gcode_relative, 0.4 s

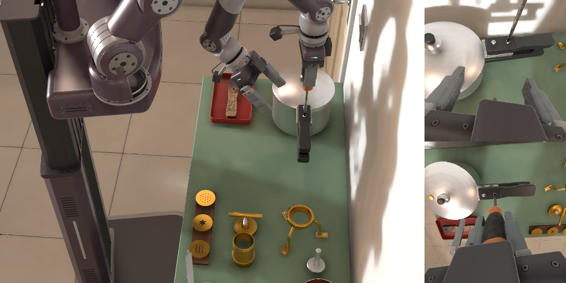R 510 -72 293, 0 -1 -100, -5 -100 1, 30. L 434 -12 176, 65 -35 -67, -47 -88 -1, 93. Base. Camera 185 -1315 1534, 4 65 -76, 100 -9 -2

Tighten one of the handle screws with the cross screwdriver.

T1 G91 G1 X1.9 Y1.6 Z-0.1 A0.4 B-0.5 C-49.9 S20.8
